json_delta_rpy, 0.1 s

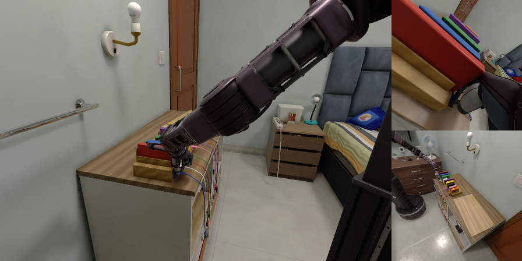R 225 -552 813, 2 -4 -100, -76 -65 1, 10, tips 12 28 104, 22 50 106, 6 51 105, -9 36 47, -18 35 43. Base. Camera 534 27 1214, -51 -79 -34, -84 54 3

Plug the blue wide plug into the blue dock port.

{"arm": {"grip": 0.00}}
